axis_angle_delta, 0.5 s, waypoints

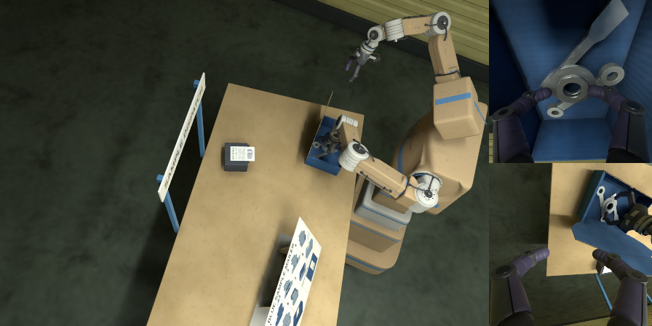R 462 -227 1098, 20 27 -94, -33 92 20, 63, tips 0 -39 140, 0 40 141. L 403 -3 827, 1 -21 -98, 100 3 1, 51, tips 0 33 138, 0 -35 136. Base. Camera 479 1085 2525, 14 -43 -89, -91 -41 6

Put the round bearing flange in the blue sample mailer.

right position: 4.3 8.6 -5.1; rotation: 0.40 -0.17 0.90 19.5; gripper: 6.4; thumb: 0.0 -0.1 0.0; index: 0.0 -0.1 0.0
left position: 0.1 0.1 6.7; rotation: -0.30 0.73 0.62 0.6; gripper: 6.5; thumb: 0.0 0.9 0.4; index: 0.0 -0.5 0.5
base: 0.0 0.0 0.0
